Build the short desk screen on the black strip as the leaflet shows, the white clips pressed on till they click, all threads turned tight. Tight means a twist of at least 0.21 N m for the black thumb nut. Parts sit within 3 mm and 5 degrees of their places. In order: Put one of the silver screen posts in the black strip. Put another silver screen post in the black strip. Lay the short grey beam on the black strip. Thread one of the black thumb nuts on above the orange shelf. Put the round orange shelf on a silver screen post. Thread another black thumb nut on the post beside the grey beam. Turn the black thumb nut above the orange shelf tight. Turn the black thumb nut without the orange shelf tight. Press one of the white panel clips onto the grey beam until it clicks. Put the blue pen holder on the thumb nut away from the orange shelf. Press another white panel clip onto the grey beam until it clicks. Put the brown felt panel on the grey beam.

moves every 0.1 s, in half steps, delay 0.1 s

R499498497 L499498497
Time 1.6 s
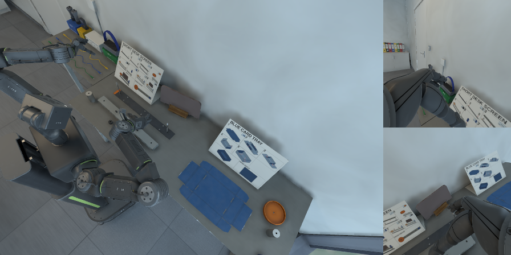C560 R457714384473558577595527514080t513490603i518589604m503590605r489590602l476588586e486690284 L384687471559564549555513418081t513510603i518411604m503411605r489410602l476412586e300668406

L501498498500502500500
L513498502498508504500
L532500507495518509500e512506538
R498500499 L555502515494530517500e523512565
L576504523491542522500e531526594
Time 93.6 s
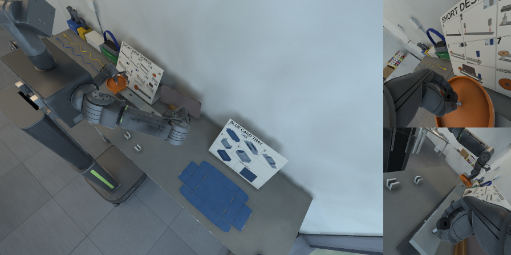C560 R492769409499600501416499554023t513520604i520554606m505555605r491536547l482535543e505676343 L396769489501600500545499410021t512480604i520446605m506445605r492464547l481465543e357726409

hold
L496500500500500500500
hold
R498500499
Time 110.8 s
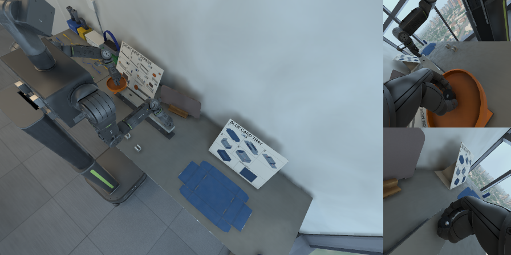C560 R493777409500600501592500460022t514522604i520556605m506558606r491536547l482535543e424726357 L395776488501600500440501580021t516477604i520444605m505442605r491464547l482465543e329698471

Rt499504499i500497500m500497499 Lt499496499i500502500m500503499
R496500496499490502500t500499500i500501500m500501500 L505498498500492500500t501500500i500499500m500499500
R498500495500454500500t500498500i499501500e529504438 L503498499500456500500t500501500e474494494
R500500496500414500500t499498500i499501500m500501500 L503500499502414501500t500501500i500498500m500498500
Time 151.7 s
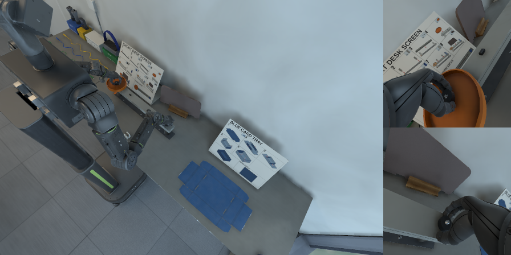C560 R492778409500600500586500552034t512516604i520562606m506563605r492533555l482533550e447721326 L397777487500600498416499446021t510478603i519446604m505442603r492466552l482467547e313710446

Lt501501501i500499501m500498501r500500498l500500498
Lt500503501i500498501m500497501r500500498
Lr500499500l500499500
Lr500500502l500500502
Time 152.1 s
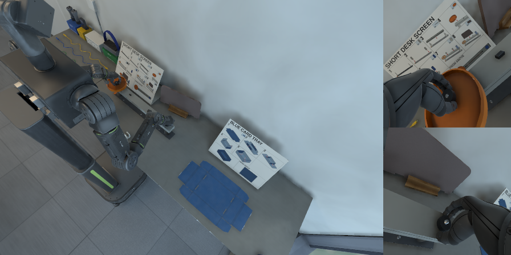C560 R493778408500600500586500551034t512516604i520562606m506563605r492533555l482533550e447721326 L396777487501600500434500425025t513479604i520443605m505440605r492466550l482466545e315714438

Lr500500503l500500503
Lt498496499i499502499m500502499r500500503l500501503
Lt499484496i499508498m500508498r500500501l500500501
Lt501472489i498514495m500513495r500500499l500500499
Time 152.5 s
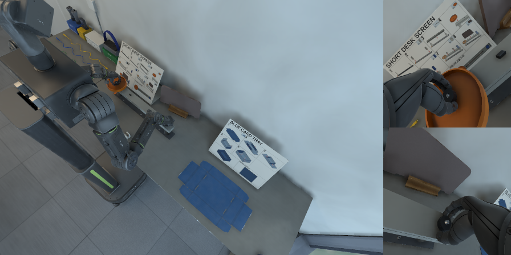C560 R493778408500600500586500552034t512516604i520562606m506563605r492533555l482533550e447721326 L396777488501600500435500424028t514481605i520442606m505438605r492466552l482466547e315714438

Lt503466484i498518493m499515494r500500498
Lt502467485r500500498l501500498
Lt502466484i497520493m500515494r500500498
Lr500500498l500499498
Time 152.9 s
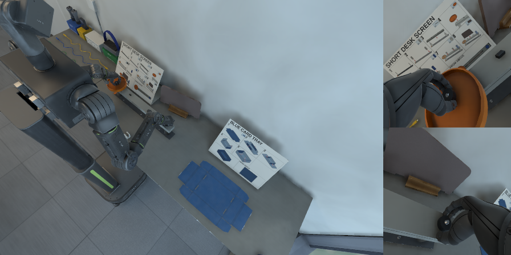C560 R493778408500600500586500551034t512516604i520562606m506563605r492533555l482533550e447721326 L396777487501600500435500424021t513477604i520444605m504442604r492466551l482467546e315715438

Lr499500498
L497502501500512500500
L500502500500550500500m499515495r500499498l500499498
L501502498500590500500
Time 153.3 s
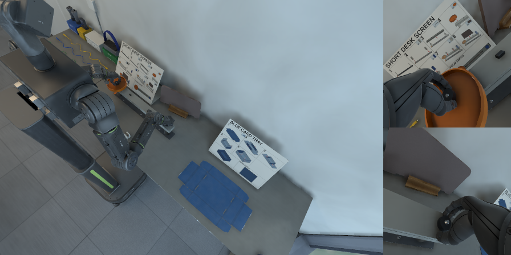C560 R493778408500600500586500551034t512516604i520562606m506563605r492533555l482533550e447721326 L396777487501600500434500425022t513477604i519443605m506442604r491466549l482466544e315714438

L500502500498614499500
L495502502498620499500
L492502507500616500500t501466484i499515495m500515494r499499499e527418615
L494502508500612500500
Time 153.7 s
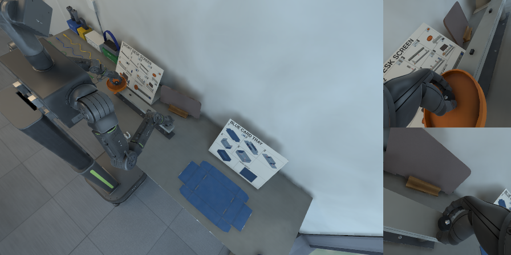C560 R492778409500600500586500552034t512516604i520562606m506563605r492533555l482533550e447721326 L397777487500600499404500473019t514477604i518447604m504443604r492465547l482465543e312700460

L497502505501616498500
L498502504500624496500
L498502504498612495500t495467484i499516494m500513495
L499500502499576497500t493468485m501512495
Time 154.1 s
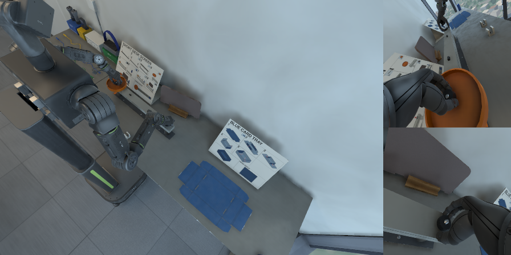C560 R493778408500600500586500551034t512516604i520562606m506563605r492533555l482533550e447722326 L396777487499600500407499538019t518477604i518445605m504444604r491464547l482465543e320696469

Lt491469486i499516494
L502500501t490471486
Lt489471486i498515494m501512495
Lt488471487
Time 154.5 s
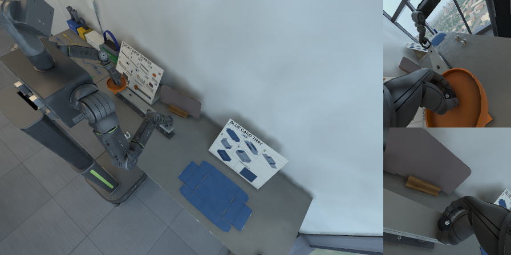C560 R492778409500600500586500552034t512516604i520562606m506563605r492533555l482533550e447722326 L396777487500600499424501565019t519476604i520445605m505443604r491464547l482465543e326697471

Lt493476490i499512496m500510496
Lt496491498i500505499m499504499
Lt501501500i500499500m499500500
Lt500501500i500499500
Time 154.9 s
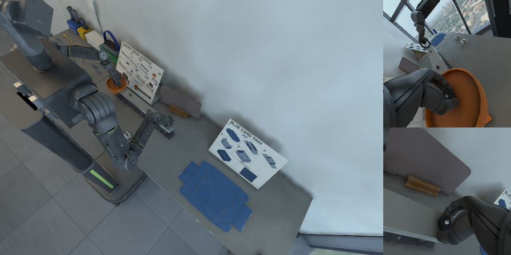C560 R492778408500600500586500552034t512516604i520562606m506563605r492533555l482533550e447722326 L396777487500600500424500565020t518476604i520445605m505442605r491464547l482465543e326697471

Lt499502500i500498500m500499500
L500498500t498502500i500498500m500498500
L501498498500496500500t497506500i500495500m500495500r500500501l500500501
L499498497500464500500t494507500i499494500m500495500r500501503l500501503
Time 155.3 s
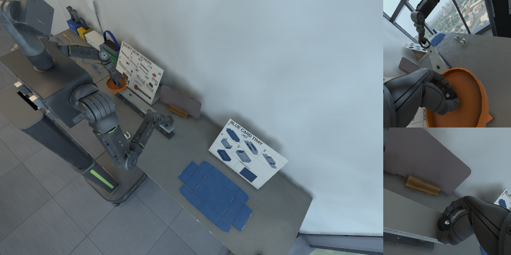C560 R493778409500600500586500551034t512516604i520562606m506563605r492533555l482533550e447722326 L396777488500600500425500566025t520479604i520442605m505441605r491464547l482465543e326697471

L499500497500424500500t494505500i500497500m500497500r501503504
L496500498500394500500t496502500m501500500r500501505l501502504
L497500496500384500500t498500500l500501502
L499498497499412497500r500501503
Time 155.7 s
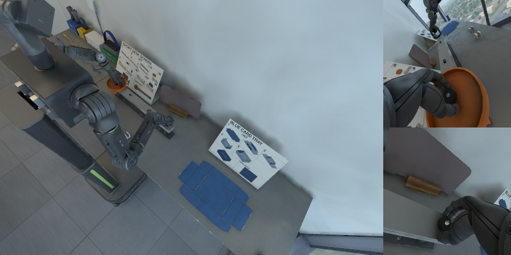C560 R493778409500600500586500551034t512516604i520562606m506563605r492533555l482533550e447721326 L396777488499600500407499537035t514485604i520438605m505436605r492466551l482466546e319696469

L502498496500450496500m500501501r500500502l500500501
L503498499r500500502
Lt499499500l501500501
Lr500500501l501500501
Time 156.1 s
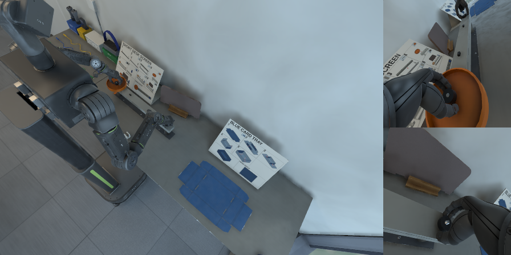C560 R492778409500600500586500552034t512516604i520562606m506563605r492533555l482533550e447722326 L396777488501600499400501499034t513485604i520438605m506438605r492466554l482467548e314694467

Lr500500501l500500501
Lm500499500l500500501
Ll500500501
L500498496
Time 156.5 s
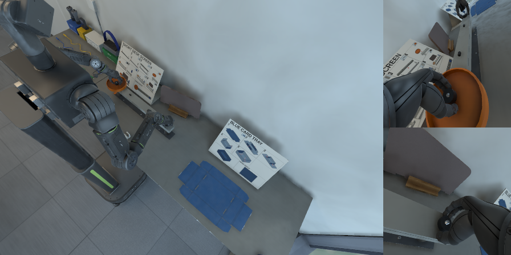C560 R492778409500600500586500551034t512516604i520562606m506563605r492533555l482533550e447721326 L396777488501600499400501499034t513484604i520438605m506438605r492466555l482467549e314694467

hold
hold
hold
Rt500501500i500498500m500498500 Li500501500m500502500
Rt500504500i500494500m500495500 Lt500496501i500504501m500505500
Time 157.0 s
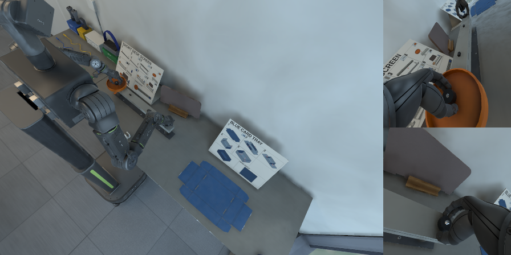C560 R492778409500600500586500552034t512516604i520562606m506563605r492533555l482533550e447721326 L396777487501600499400501499034t513484604i520438605m506437605r492466556l482467549e314694467

Lm500505500
Rt500504500i500494500m500495500 Lt500496500i500505500m500505500
Rt500504500i500499500m499500500 Lt500495500i500505500m500501500
Rt500504500 Lt500493499i499505499m500503499
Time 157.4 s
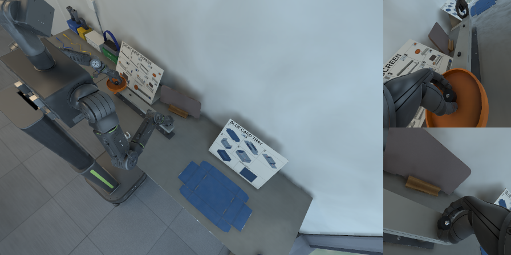C560 R493778409500600500586500551026t512520604i521557606m506559606r492533555l482533550e447721326 L396777487501600499400501499026t513481605i520442606m506442606r492466556l482467549e314694467

Rt501507498i499494498m500495498 L499498497t502481494i498510497m499509496r500500498l501500499
R499500497500508500500t502520494i498486496m500487496r500501498l500500498e499502506 L499500497500506500500t503472489i498514495m499514494l501500498
R501500498500540500500t504531486i497479493m499481492r500500497e467516535 L499500497501538503500t503474490r500500497
R501500498500576500500t504534484i497479492m499481491l501500498 L501498498502576501500t503474490i498514495m500514495l500500498
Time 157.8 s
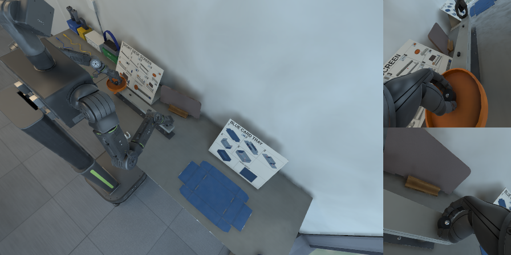C560 R493778409500600500586500551023t513522604i520557605m505558605r492534555l482533549e447722326 L396777487501600499400501500022t512478604i520444605m505443605r492466554l482467549e314694467

R499498497500606500500i497479492m499481491r500500498l501500498 L501498498500606500500r500500498l500500498
R499498497500614500500t506535483m500482492r500500498 L500498496499616497500t500473490i498516495m500514495r500500498
R497498496498588499500t510535483i495483493r500500498l500500498 L501498494499588497500t497470487i498518494m500515494r500500498l500500498
R498498495498550499500t514534484m500481492r500500498l500500498 L500496496499552497500t495467485i498520493m500516493r500500498
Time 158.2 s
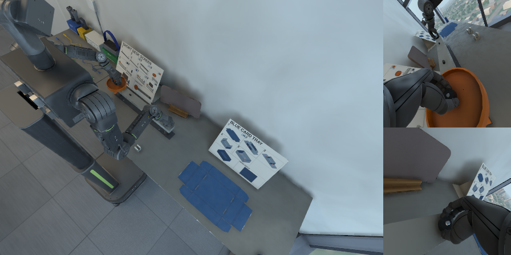C560 R493778409500600501600500495018t503524603i524551605m505558605r492533551l483533546e435726340 L396777488500600500416500554019t521476604i519444605m504445605r492467551l482467546e321695470

Rt518533484m499479491r500500498 L500496496t493467484r500500498l500499498
Lt490468484r500499498
Rt521533484i495484493m497478490r499501498l500501499 Lt488470486i498517494m501513494r500499498
R497498492 L499496497502500501500t487474488i499515495m501512495l500499499
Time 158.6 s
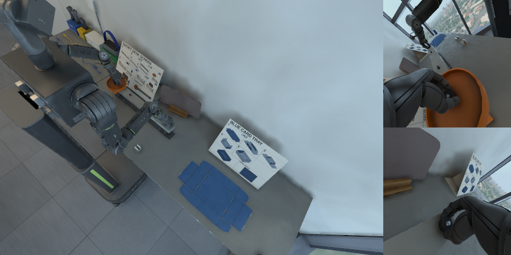C560 R493778410500600500598500481017t501525602i523552605m507559605r492533549l482533545e431727347 L396777487501600499425501566018t522476604i519445605m504445605r492466549l482466544e325696471

Rt522533483i494483493l500501499 Lt485477491i499512496m501510496r500499499
Rt521533483i493481492m503481491r500501499l500501499 Lt485480492i499510497m500509497
Lt487483494i499508498m501507497r500499499
Rt512520493i498486495m503489496 Lt493490497i500504499m501505498
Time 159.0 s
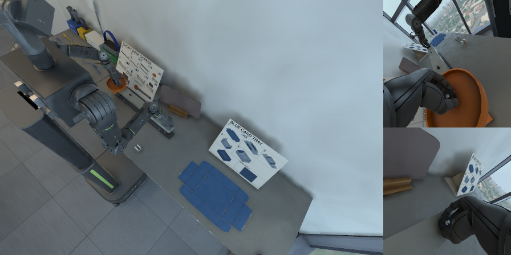C560 R493778409501600500598499481019t507524603i518558606m502555604r492535548l482535543e431727347 L396777487500600499424501565020t518477604i520445605m504444605r492465548l482465543e325696471

Rt498503499i505493499m499500500r500499500l500499501 L503498499t501499500i500501500m500501500r500501500
Rt494500499i506497499m497504501 Lt502500500i500498500m499500500
Rt494499499i502497499m497505501 Lt501500500i500497500m500499500
Rt497499499i501498499m498504500 Lt500500499i500497500m500498499
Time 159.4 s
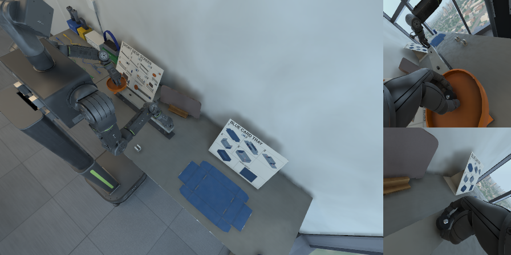C560 R493778408500600500598500480021t506523603i522558606m501556605r492534548l482534544e431727347 L396777487500600499425501566023t520479605i521445605m504443606r492466548l482465543e326696472

Rt499498500i501500500m499504500 Lt499501499i500497500m500497499
R500488496t503491500i501507499m501509500r500500503l501500501 L500488496t497508500i499492500m500493500r500500503l500500501
R499468497t505487501i500513499m502514500r500499503l501499503 L500468496t494514500i499487500m500488501r500501503l500502504
R501444498t506488501i498513499m503512500r500501504e469498518 L499444497t494511500r500500506l500501503
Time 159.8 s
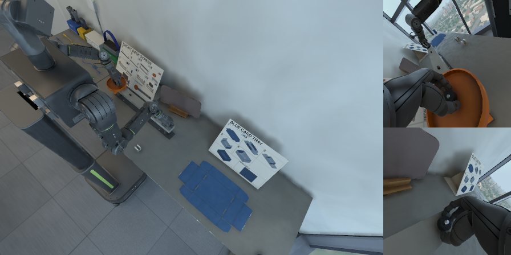C560 R492777409500600500598500481033t506517603i523562605m500563605r492534549l482534545e431727347 L396776487500600499425501566034t518484604i520438605m505437605r492466549l482465544e326696472

R500422500t505493501i497507500m504506500r500501504e437496544 L498422499t496506500l501501504
R499420497i498501501m504500501l500500501e424492558 L498414499m501498500l501501503
R498440495r500500502l500500501e442492547 L499422497t499500500r500500502
R500468496t501500500m501499500r500500502l500500501e469494527 L499442497
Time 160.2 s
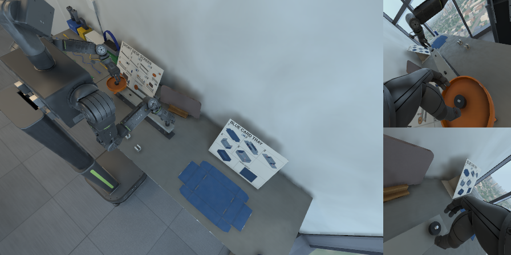C560 R492765409500600500598500481051t511508604i520571605m505572605r492534554l482533547e423726352 L396763488501600500425500566050t514493604i520430605m505430606r492466554l482467548e321691474

Rl500500501 L502466496l500500501
Rl500500501 L502484496l500500501
Rl500500502
hold
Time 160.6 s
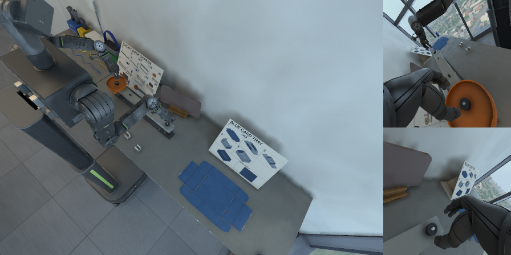C560 R493763409500600500598500481050t512508604i520570606m505571605r492534555l482533549e419725356 L396758487500600500425501566050t513492604i520430605m506429606r492466555l482467550e319687475

hold
hold
hold
R501498494
hold
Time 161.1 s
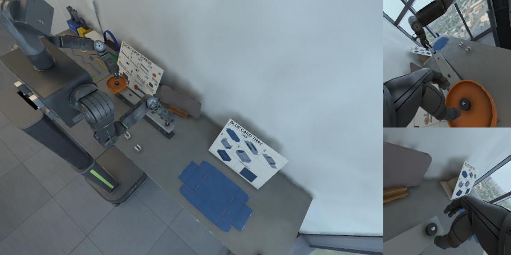C560 R492763409500600500598500481050t512508604i520570606m505571605r492534555l482533550e419725356 L396758488501600499425501566050t513492604i520430605m506429606r492466555l482467550e319687475

hold
hold
hold
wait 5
B499497500
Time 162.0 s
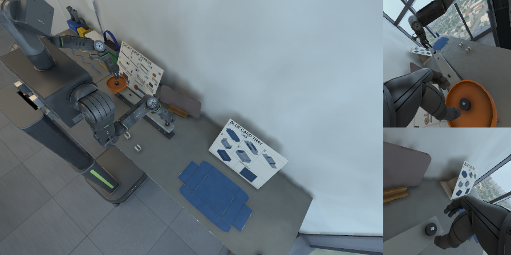C560 R492762408500600500598500481050t512508604i520570606m505571605r492534555l482533550e419725355 L396758487501600499425501566050t513492604i520430605m506429606r492466555l482467550e319687475

B498490500
B495481500
B493472499
B491464499
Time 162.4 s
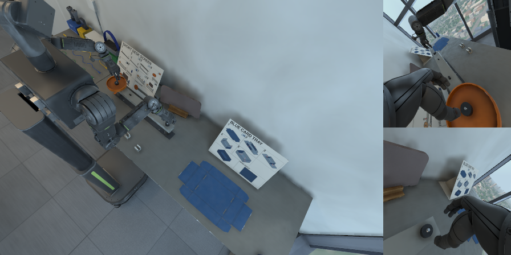C560 R495762405500600499598500481050t512508604i520570606m505571605r492534555l482533550e422726352 L399758484501600499425501566050t513492604i520430605m506429606r492466555l482467550e321687472

B490457499
B488451499
B486445499
B485440499
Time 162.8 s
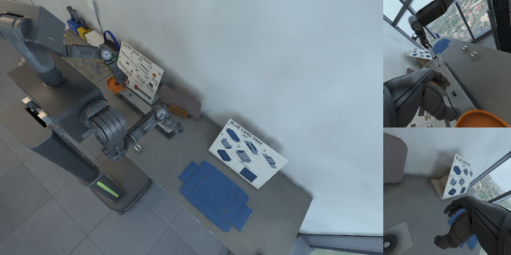C560 R506762391500600500598500481050t512508604i520570606m505571605r492534555l482533550e433726338 L410758470501600499425501566050t513492604i520430605m506429606r492466555l482467550e332687458

B484436499
B483433498
B482430498
B482429499
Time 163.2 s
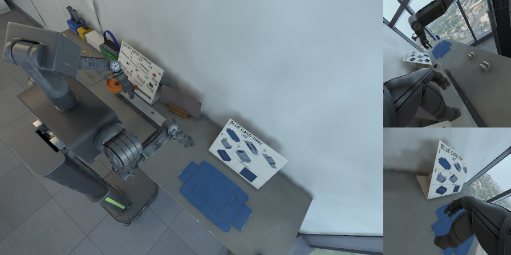C560 R525762365500600500598500480050t512508604i520570606m505571605r492534555l482533550e449726316 L429758445500600499425501566050t513492604i520430605m506429606r492466555l482467550e349687436

B483429499
B483431498
B483433498
B484436499
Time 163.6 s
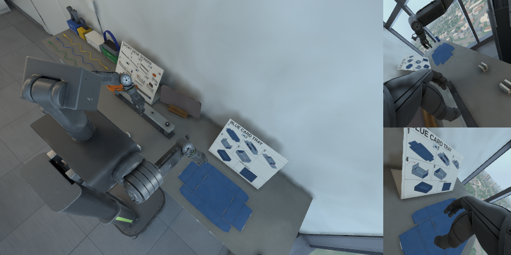C560 R544762340500600500598500480050t512508604i520570606m505571605r492534555l482533550e468725292 L448758421500600499426501567050t513492604i520430605m506429606r492466555l482467550e368687412

B486440499
B487446499
B488452499
B489459499
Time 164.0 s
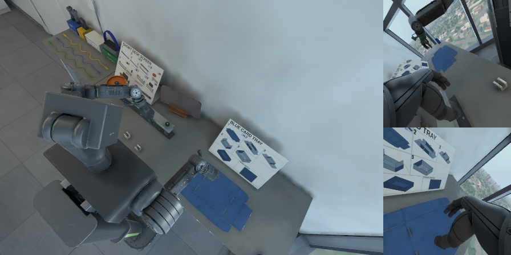C560 R559763320500600500598500479050t512508604i520570606m505571605r492534555l482533550e483725271 L464758400500600500426500567050t513492604i520430605m506429606r492466555l482467550e385687391

B491466499
B494474500
B496482500
B498491500
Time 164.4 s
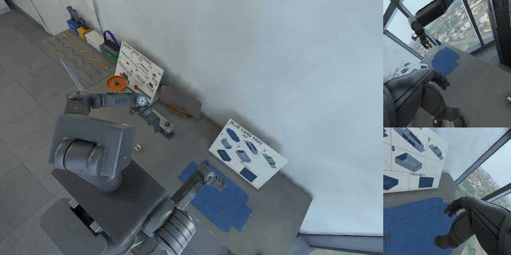C560 R567762309500600500598500479050t512508604i520570606m505571605r492534555l482533550e493725258 L472758390500600500426500567050t513492604i520430605m506429606r492466555l482467550e394687379

hold
hold
hold
hold
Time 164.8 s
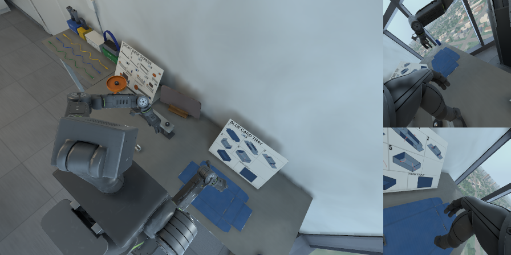C560 R568762308500600499598500479050t512508604i520570606m505571605r492534555l482533550e494725256 L473758389500600499426501567050t513492604i520430605m506429606r492466555l482467550e395687377

hold
hold
hold
hold
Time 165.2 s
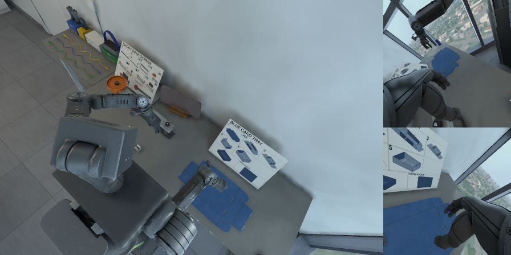C560 R568762308500600500598500479050t512508604i520570606m505571605r492534555l482533550e494725256 L473758388500600499426501567050t513492604i520430605m506429606r492466555l482467550e395687377

hold
R499504497 L499504497
R500516496e502518501 L500516496e502518501
R502536496e502536501 L502534496e502536501
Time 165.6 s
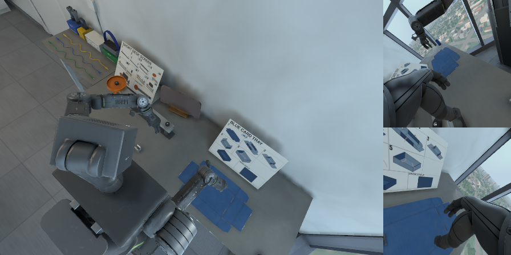C560 R568763308500600500598500479050t512508604i520570606m505571605r492534555l482533550e494725256 L473758389501600499426501567050t513492604i520430605m506429606r492466555l482467550e395687377

R502554496e502550501 L501552498e503552499
R501562498e502554501 L501562498e504558497
R499562497e500554500 L499562497e504558497
R499558497e500554500 L499556497e503556499
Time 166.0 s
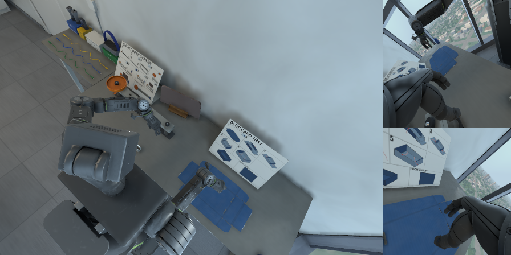C560 R568772308500600500598500479050t512508604i520570606m505571605r492534555l482533550e494732256 L473767389500600499426501567050t513492604i520430605m506429606r492466555l482467550e396695377

R499552497e500554500 L499550497e500554500
R499552497e502554501 L499548497e500554500
R501546498e501554503 L501544498e499550502
R501534498e501548503 L501532498e496542503
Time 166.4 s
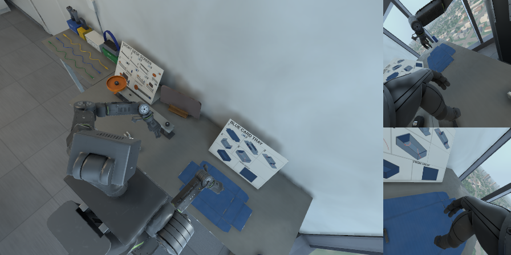C560 R568781308500600500598500479050t512508604i520570606m505571605r492534555l482533550e494741256 L473776388500600499426501567050t513492604i520430605m506429606r492466555l482467550e396704377

hold
hold
hold
hold
